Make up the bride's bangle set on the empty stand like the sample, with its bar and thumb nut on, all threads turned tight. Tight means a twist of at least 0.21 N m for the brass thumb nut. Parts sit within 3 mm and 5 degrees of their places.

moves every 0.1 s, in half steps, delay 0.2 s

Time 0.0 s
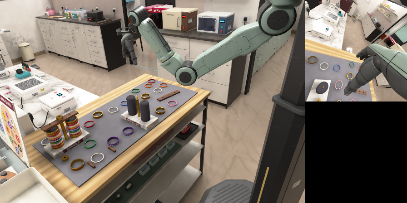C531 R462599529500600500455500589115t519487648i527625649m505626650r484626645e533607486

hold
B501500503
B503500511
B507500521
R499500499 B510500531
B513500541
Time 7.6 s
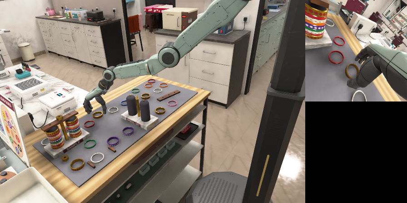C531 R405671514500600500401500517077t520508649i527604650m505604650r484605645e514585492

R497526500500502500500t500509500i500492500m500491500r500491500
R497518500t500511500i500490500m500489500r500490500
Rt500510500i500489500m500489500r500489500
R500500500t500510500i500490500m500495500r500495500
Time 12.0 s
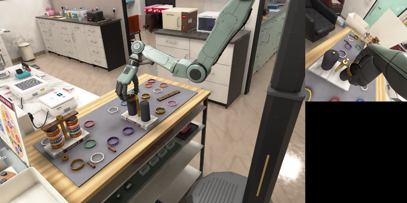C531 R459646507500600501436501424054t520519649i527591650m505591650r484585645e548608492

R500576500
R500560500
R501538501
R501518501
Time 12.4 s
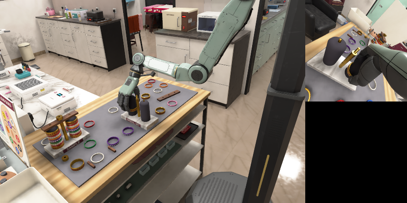C531 R459663507500600501436501423054t520519649i527592650m505591650r484585645e550608491

hold
R501500499
hold
Rt499506499i500497500
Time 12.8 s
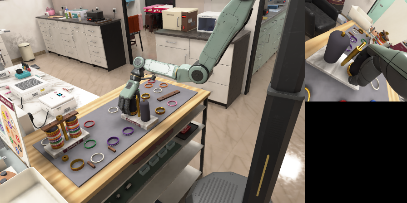C531 R459667507500600501436501424054t520519649i527592650m505591650r484585645e550609491

Rt500502500i500499500m500499500
R500498500t500499500i500501500m500501500
Rr500501500
R500496500t500499500i500501500m500501500r500502500
R500494500t500499500i500501500m500501500
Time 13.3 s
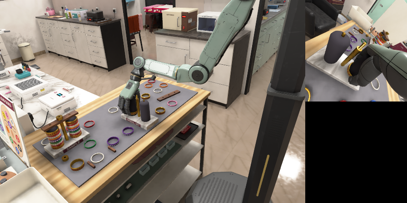C531 R459667507500600501436501424055t520518649i527592650m505591650r484585645e550609491

R500492500t500498500i500502500m500503500r500503500
R500476500t500495500i500506500m500507500r500507500
R500456500t500492500i500509500m500509500r500514500
R500432500t500493500i500509500m500509500r500515500
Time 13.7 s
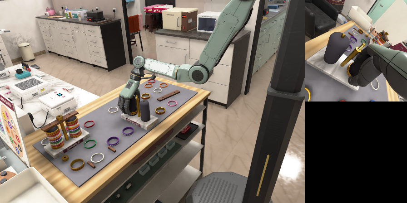C531 R459666507500600501436501424058t520516649i527594650m505593650r484587645e550609491

R500412500i500505500r500511500
R499400501499506499500
R500398503499512499500
R506406511499520499500
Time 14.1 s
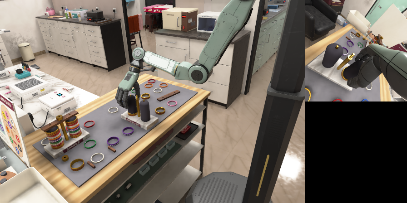C531 R459651507499600501436501424076t520509649i527604650m505604650r484603646e549608491

R513420524499526499500
R521454539499530499500
R528494554500530500500
R533534561500530500500
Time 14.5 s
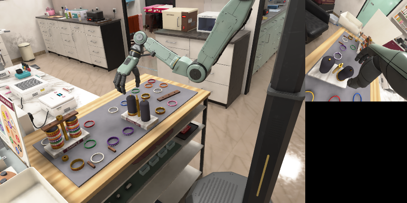C531 R461631509500600501425500434076t520508649i527604650m505604650r484604646e548608493

R534558563500530500500
R531576557500530500500
R527584550500530500500
R524592542500530500500
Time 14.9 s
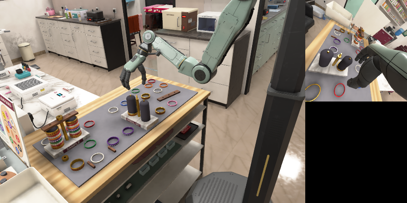C531 R467636522500600500412500453076t520508649i527604650m505604650r484604646e556610493

R518596533501528501500
R512594522503528500500
R509588511501530499500
R504566504501524501500
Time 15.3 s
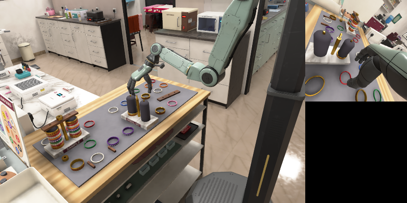C531 R472655531500600499404499473077t520508649i527604650m505604650r484604646e564613489

R501542501501514501500
R500520500501506501500
hold
R499502499
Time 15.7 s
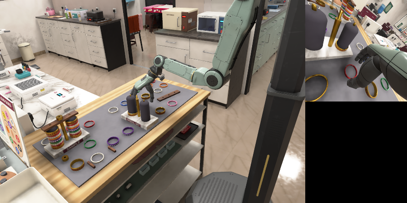C531 R474670533500600499400500490077t520508649i527604650m505604650r484604646e569615486

hold
Rt500502500m500499500r500499500
R497514500501502499500t500505500i500496500m500495500r500496500
R496534499t500509500i500493500m500492500r500492500
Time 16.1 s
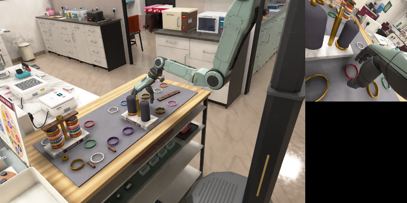C531 R474671533499600500400499491076t520508649i527604650m505604650r484604646e569615485

R494530497t500511500i500490500m500490500r500490500
R499514499t500511500i500489500m500489499r500489500
R503510500t500510500i500489500m500489500r500490500
Ri500495500m500494500r500495500
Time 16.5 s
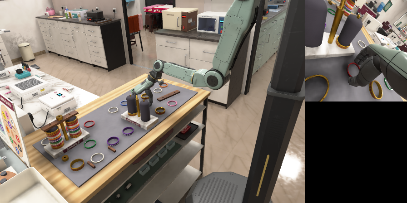C531 R472675533500600500400500492061t520516649i527595650m505596650r484595646e568615485

R501512499t500499500i500499500m501500500r500496500
Rt500502499i500498499m500500499
R501514499
Rt500504500i500497500m500498500r500498500
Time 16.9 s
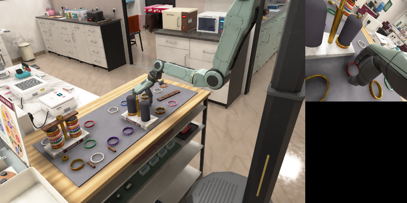C531 R472675533500600500400500492055t520517649i527592650m505590650r484587646e568615485

R504510498r500498500
R503506500
R503502500
R503496500
R501476499500494500500t500504499
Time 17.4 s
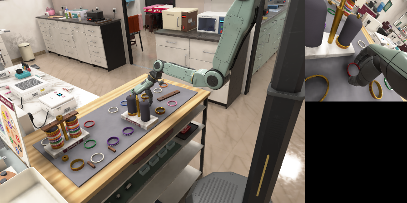C531 R472675533500600500400500492054t520517649i527592650m505590650r484585646e568615485

R501450499500486500500
R497422494500476500500
R494402489500468500500
R487394479500466500500
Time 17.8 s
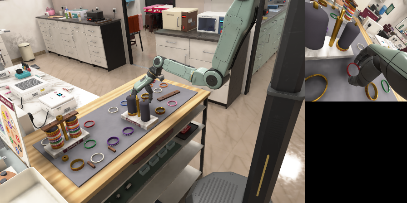C531 R473668532500600500401500485054t520517649i527591650m505590650r484585646e568614486

R482394469499464499500
R475400454499464499500
R469408443499464499500
R464420433499464499500
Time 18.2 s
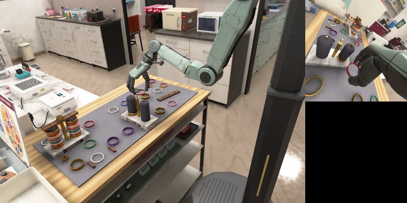C531 R470645527499600501409500460054t520517648i527591650m505590650r484584646e561612491

R461432427499466499500
R463464432499466499500
R470498444499466499500
R481520465497472500500
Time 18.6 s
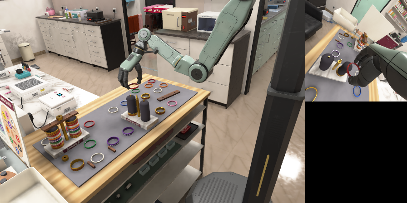C531 R462629512499600501422500437054t520517648i527591650m505590650r484585646e550608494

R491528486499482501500
R500520497500492500500
R501508499
hold
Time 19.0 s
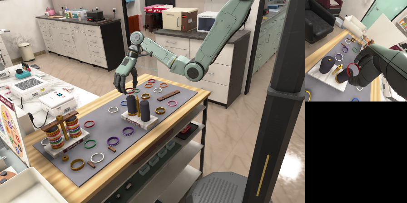C531 R458634506500600500435500424054t520517648i527591650m505590650r484585646e545606494

R500500500
hold
R500506503499500501500
R500514503499500504500
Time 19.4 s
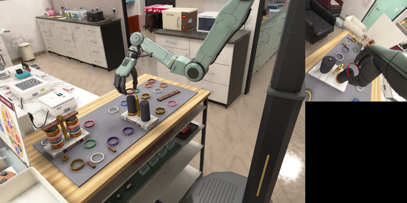C531 R459634506500600500435500424054t520517648i527591650m505590650r484585646e545606493

R499526501
R499538501
R500546500
R500550500
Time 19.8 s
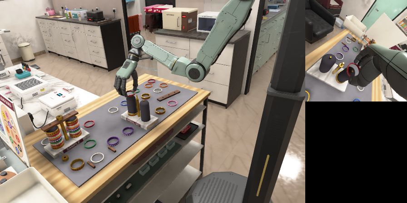C531 R458638507498600500435499424054t520517648i527591650m505590650r484585646e547607493

R500560500
R500568500
R499574499
R499574499
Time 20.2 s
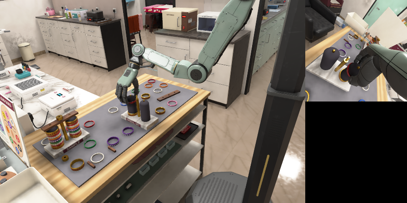C531 R458651507499600500435499424054t520517648i527591650m505589650r484585646e549608492

R500558500
R500536500
R501518499
hold
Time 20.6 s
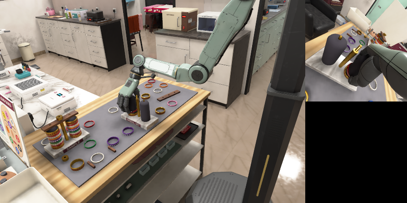C531 R458665507499600500435499424054t520517648i527591650m505589650r484585646e550609491

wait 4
R500502500t500502500i500499500
Rt500501500i500499500m500499500
R500500500t500499500i500501500m500501500r500501500
R500498500
R500496500t500499500i500502500m500502500r500502500
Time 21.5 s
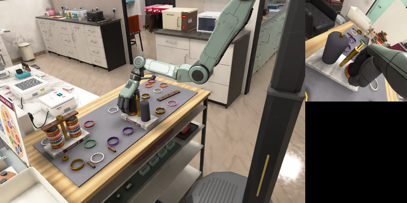C531 R458666507498600500435499424055t520516648i527591650m505589650r484585646e550609491

R500490500t500499500m500502500r500502500
R500470500t500495500i500505500m500505500r500505500
R500448500t500493500i500509500m500510500r500511500
R500424500t500491500i500510500m500512500r500515500
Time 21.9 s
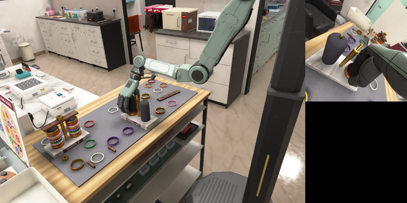C531 R458664506498600500435499424058t520515648i527593650m505592650r484587646e550609491

R500404500t500495500r500514500
R494400503500504500500t500499500
R486410509500508500500
R467440521499514499500
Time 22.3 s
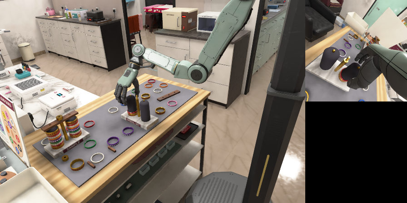C531 R458646507498600500435499424078t519507648i527603650m505604650r484603646e549608492

R447476533499518499500
R433516541499518499500
R426544546499518499500
R429560546500520500500
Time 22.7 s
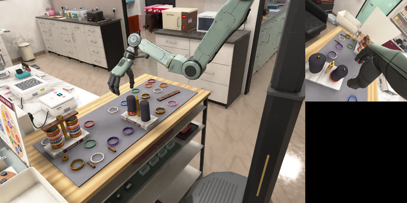C531 R449636512498600500427499432077t519508648i527604650m505604650r484605646e542604495

R435568543501520501500
R444574535501518501500
R451576531501516501500
R461582524503518503500
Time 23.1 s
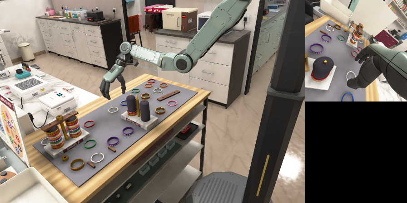C531 R435649521500600499418499443077t519508648i527604650m505604650r484605646e533597501

R472584518503518503500
R485570510501516501500
R493546504501510501500
R499524501503506503500
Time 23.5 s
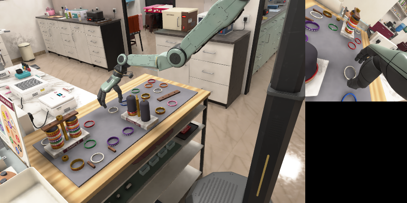C531 R427667526500600499411500454077t519508648i527604650m505604650r484605646e526591504

R501510499
hold
R500500500
Rt500503500m500499499
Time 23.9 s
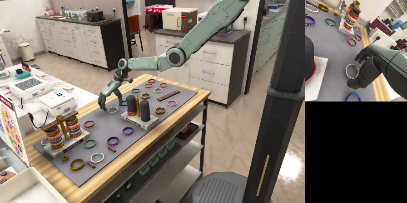C531 R427671526500600500409500458077t519508648i527604650m505604650r484605646e525590504

R500512500t500506500i500497499m500496499r500496500
R500530497497500500500t500509501i500494500m500492500r500493500
R500528497t500511500i500491500m500490500r500490500
R500516500t500511500i500490500m500489500r500489500
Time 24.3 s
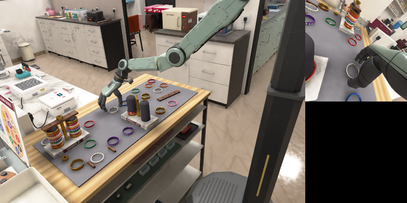C531 R426673526499600500409499458071t520512648i527602650m505602649r484603646e525590504

R500510500t499510500i500489500m500489500r500489500
Rt499510500i500495500m500495500r500495500
R499512499t499500500i500495500m500496500r500496500
Rt499503500i500499500m500501500r500496500
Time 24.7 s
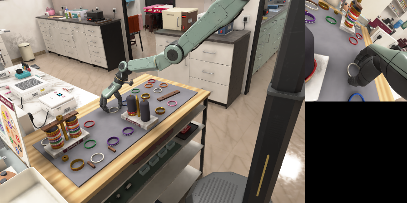C531 R427675526500600499409500458055t521516649i527590650m505589650r484589646e522587506

R501514499t499504499
Rt499506499i500499500m500499500r500496500
R501512499
R501508499
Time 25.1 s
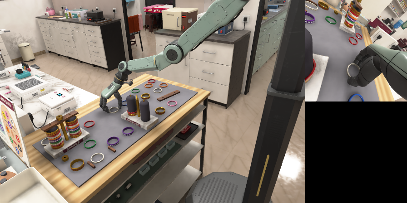C531 R426675526500600499409500458056t521514649i527589650m505589650r484585646e522587506

R501502499
R501498499
R501478499500496500500t499506500r500499500
R501454499500492500500
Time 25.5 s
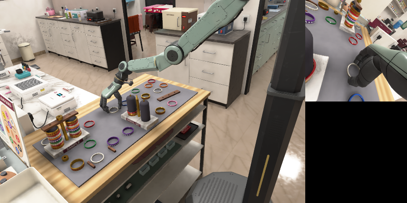C531 R426675526500600499409499458054t520515649i527589650m505588650r484583646e522588506

R510434495500488500500t500505500i500498499
R521430490500486500500m500498499
R526426484500486500500
R536426476499486499500
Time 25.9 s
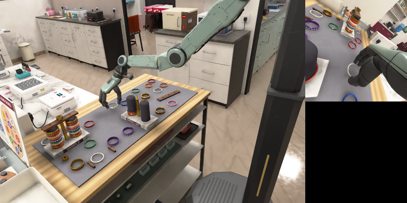C531 R428665525499600499412499452054t520516649i528590650m505589650r484582646e525591504

R546426472499484499500
R554426466500482497500
R561422462500480497500
R568426457499480499500
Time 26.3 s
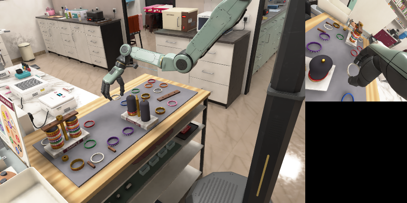C531 R436648520499600500418499442054t520516649i528590650m505589650r484582646e533597501

R572432456499480499500
R567452459497480497500
R557474463498480496500
R539500476498484496500
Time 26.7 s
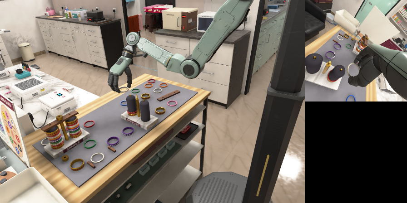C531 R451632511498600500428499431054t520516649i528590650m505589650r484582646e541603496

R521520487497490497500
R507520496499494499500
R501510499
Rt501505500
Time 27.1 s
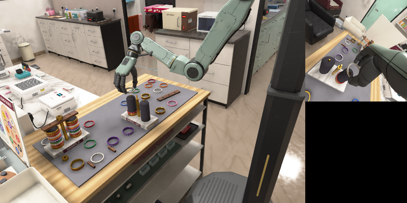C531 R459633506500600499435499424054t520516649i528590650m505589650r484582646e545606494

hold
hold
R500506500
R500512500
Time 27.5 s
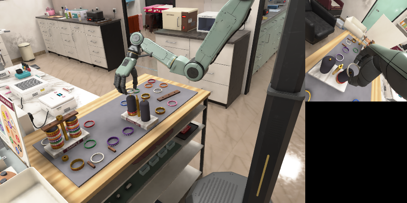C531 R459634506500600499436499423054t520516649i528590650m505589650r484582646e545606494

R500524500499500501500
R501534501
R503542500
R500546500
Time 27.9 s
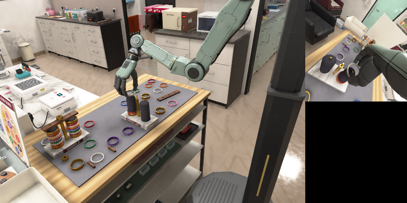C531 R459638506499600499436499423054t521516649i528590650m505589650r484582646e546606494

R500552500
R500560500
R501566499
R500566500
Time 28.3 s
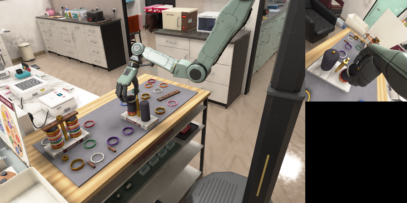C531 R459649506499600499436499423054t521516649i528590650m505589650r484582646e548608492

R500554500
R500536500
R500518500
hold
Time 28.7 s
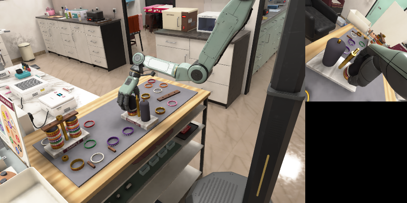C531 R459662506499600499436499423054t521516649i528590650m505589650r484582646e549608492

hold
Rt500503500
R500500500t500501500i500499500m500499500
R500498500t500499500i500501500m500501500
Rr500501500
R500494500t500499500i500502500m500502500r500502500
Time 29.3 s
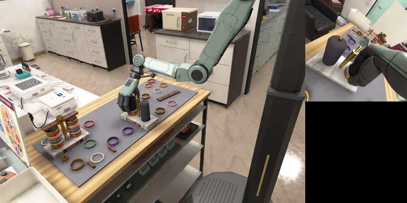C531 R459663506499600499436499423054t521516649i528590650m505589650r484582646e550608491

R500488500t500499500
R500470500t500496500i500504500m500504500r500504500
R500448500500502500500t500494500i500508500m500510500r500510500
R500422500500506500500t499492500i500511500m500512500r500514500
